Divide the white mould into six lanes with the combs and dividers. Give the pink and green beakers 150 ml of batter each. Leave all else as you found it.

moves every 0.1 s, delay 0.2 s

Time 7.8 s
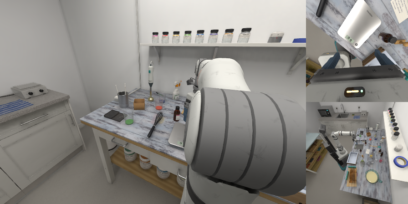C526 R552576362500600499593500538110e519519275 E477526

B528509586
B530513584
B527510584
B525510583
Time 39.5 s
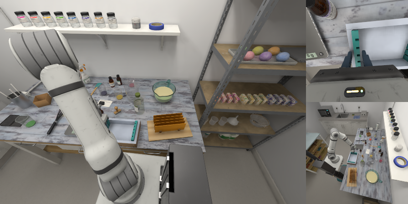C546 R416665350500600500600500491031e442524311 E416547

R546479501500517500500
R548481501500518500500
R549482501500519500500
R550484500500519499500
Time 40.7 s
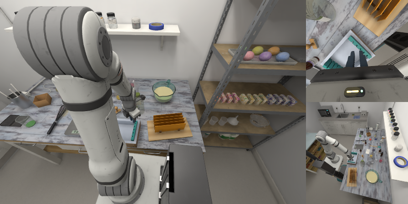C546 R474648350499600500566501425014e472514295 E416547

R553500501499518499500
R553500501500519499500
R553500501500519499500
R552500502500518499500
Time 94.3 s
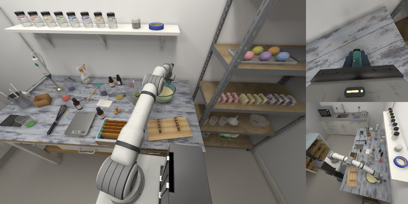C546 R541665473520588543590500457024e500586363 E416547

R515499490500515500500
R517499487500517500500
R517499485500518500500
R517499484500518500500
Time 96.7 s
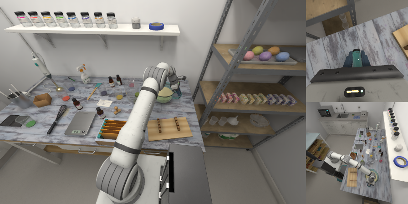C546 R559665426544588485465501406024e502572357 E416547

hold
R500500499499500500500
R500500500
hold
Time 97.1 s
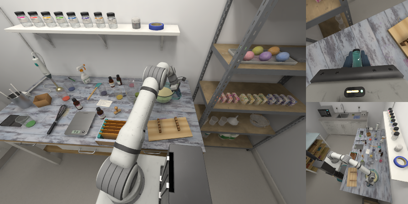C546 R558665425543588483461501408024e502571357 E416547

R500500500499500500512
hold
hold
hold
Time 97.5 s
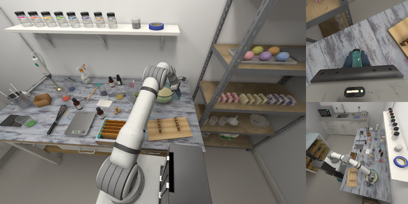C546 R558665425543588483461501408032e502571357 E416547

R500500500500500501516
R499500500502500505500
R498501501504500509500
R497501501505499513500
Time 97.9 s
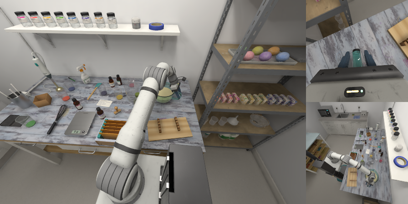C546 R558666425541590483461500408052e503571357 E416547

R496502501506499516500
R496501502507499518500
R496500502508499519500
R496500502508499519500
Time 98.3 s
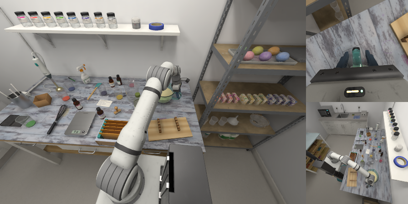C546 R556666425521597491462500407052e508569354 E416547

R496500502507500518500
R495500502507500518500
R495500502507499518500
R496500501507499519500
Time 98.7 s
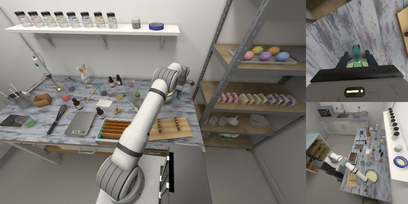C546 R554666426494600502463500407052e515570350 E416547

R496499501507499519500
R495498502508499518500
R495498501507499518500
R496498501507499518500
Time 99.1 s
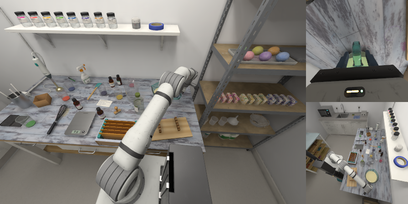C546 R553666427468594513464500407052e522575348 E416547

R497498502507499518500
R497498501506500515500
R497498501505500512500
R498499500503500507500
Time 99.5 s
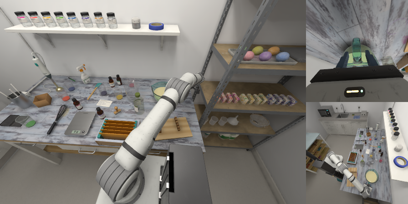C546 R551665427446582521464501407052e528583347 E416547

R500499500
hold
hold
hold
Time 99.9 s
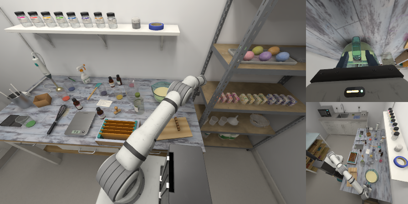C546 R551665427441578523464501407052e530585346 E416547

hold
R499501500
hold
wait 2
R497507501499500500500
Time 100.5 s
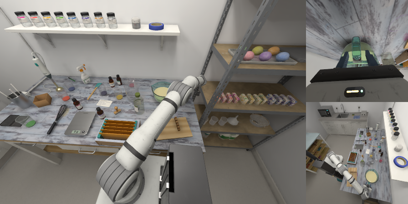C546 R551665427441578523464501407052e530585347 E416547

R494515503
R492517504
R492514503
R492512502
R493510503
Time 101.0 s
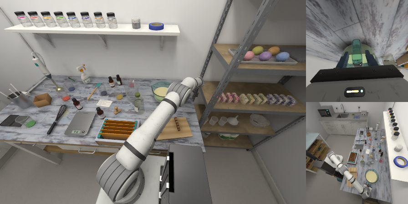C546 R548670429441578522465500407052e529588348 E416547

R495506502
hold
hold
hold
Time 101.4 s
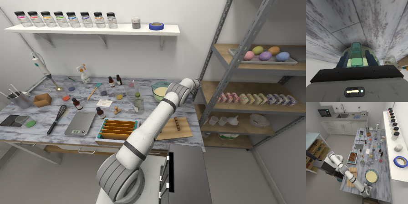C546 R546674429441578522464500407052e528589349 E416547

R500499500500500500460
R500499500500500500460
R500500500500500500460
R500500500500500500460
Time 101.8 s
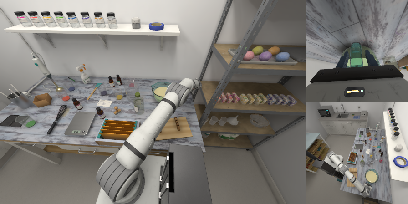C546 R546674429441578522464500407045e528589349 E416547

R500500500500500500464
hold
hold
hold
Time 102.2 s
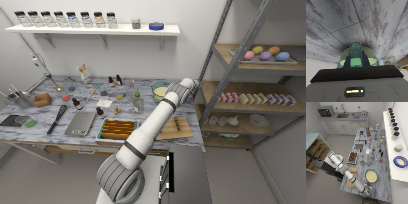C546 R546674429441578522464500407023e528589349 E416547

R500499500500500501500
R499496500500500502500
R499491500501500504500
R499484500501500505500
R499476500502500506500
R498471500
R500470499504500509500
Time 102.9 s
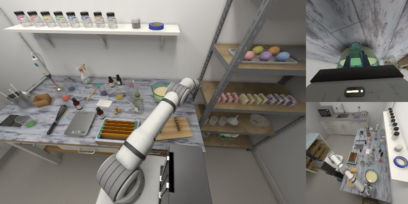C547 R546672429442579521465499406023e528587348 E416547

R501478499
hold
hold
R498495499503500506500
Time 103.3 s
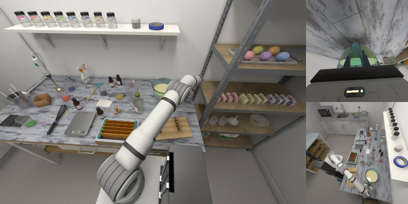C547 R546664429439576523465500406023e528585347 E416547

R499494499503500508500
hold
R499494499503501507500
hold
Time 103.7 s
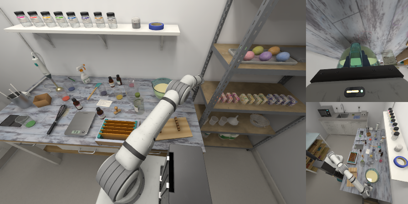C547 R546664429438575523465499406023e529586347 E416547

hold
R500495498502499506500
hold
R498493498
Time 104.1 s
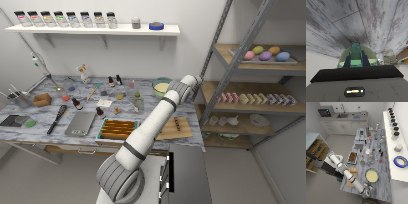C547 R546664429438575524464500407023e529585347 E416547

R497490498
R495486498503499507500
R493482498502498506500
R489474497502497506500
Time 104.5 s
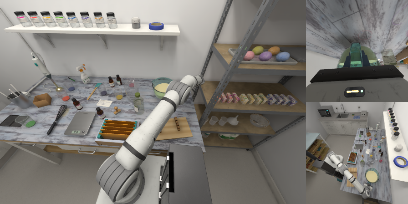C547 R546663429438575523465500406023e528584347 E416547

R485466496503496505500
R481460496503495506500
R480456496502494506500
R478453495502494506500
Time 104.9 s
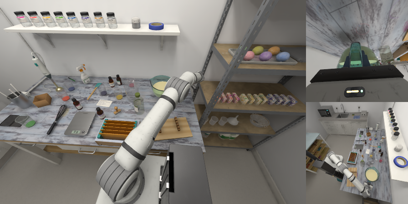C547 R541654428437575520470500405023e525576346 E416547

R478451495502494505500
R477450494502494505500
R477451495501493506500
R476452495501494506500
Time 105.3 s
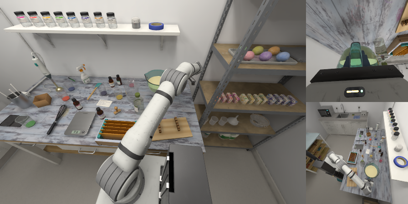C547 R532636427435575514479501402023e518564344 E416547

R475453495502494506500
R472456494502493506500
R468460493501492506500
R464466494501493505500
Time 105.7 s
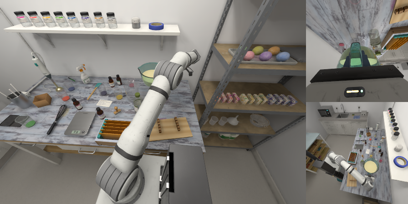C547 R522618426434575508489501401023e512555342 E416547

R459472493501493505500
R456478491500493506500
R454484492500493506500
R453489493500493506500
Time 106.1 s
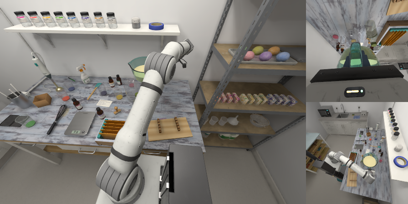C547 R507607423435576501501502400023e502547340 E416547

R452492492500493506500
R451494491500493507500
R452494492500494507500
R452494491499493507500
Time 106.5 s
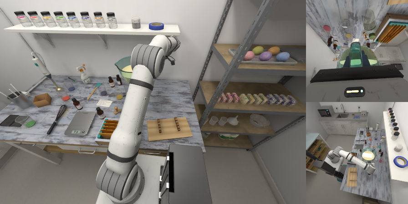C547 R487605421436576494511502401023e492540337 E416547

R452494492499493506500
R452495492499493506500
R452495492499493506500
R452494491499493506500
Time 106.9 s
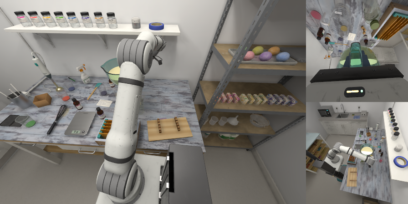C547 R466605418437577489521503402023e483536336 E416547

R453495492499493506500
R453497492498493506500
R453500492498493506500
R454504492498493506500
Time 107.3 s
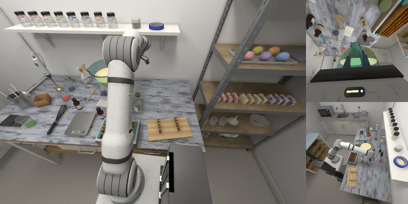C547 R446605415439577483531503405023e474535335 E416547

R455506492498493506500
R455508492498493506500
R455509493498494506500
R456510493498494506500
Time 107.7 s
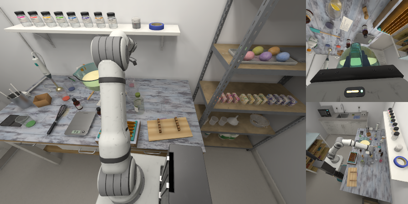C547 R426609413441577477540503409023e465536337 E416547

R456510492497493506500
R457511493497493506500
R457511493497493506500
R460509493497494505500
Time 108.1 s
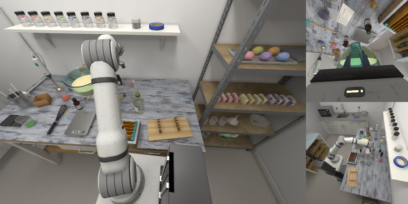C547 R407616410444578472549504413023e455540340 E416547

R464507493497494505500
R471505495497495505500
R478503496497496506500
R485500497
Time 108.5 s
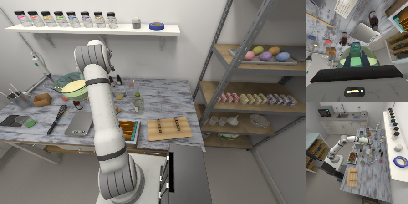C547 R391622408447578467557504418023e447545343 E416547

R491497497496499505500
R497496497496499505500
R500495498495499505500
R501494499494500505500
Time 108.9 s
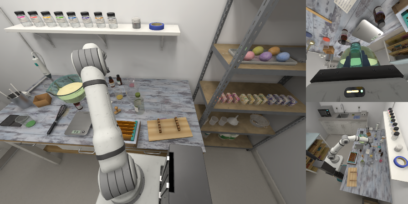C547 R384625407448578466559504420023e444547343 E416547

R501493499493500505500
hold
hold
hold
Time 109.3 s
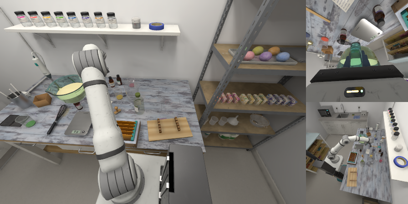C547 R384625407448577463560501420023e444549345 E416547

hold
R501494499495500505500
R501493498
R501493497
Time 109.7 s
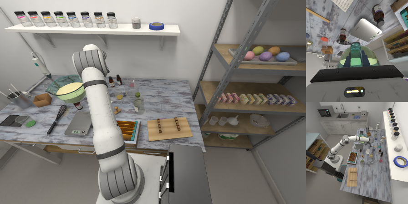C547 R384625407448577463560501420023e444549345 E416547

hold
hold
R501494499
hold
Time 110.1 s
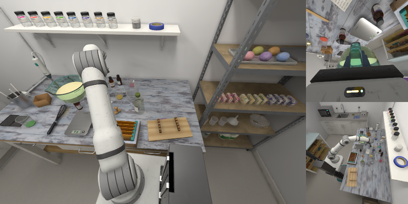C547 R384624406448577462560500420023e444549345 E416547

B502500500
B508500501
B517500503
B525500506
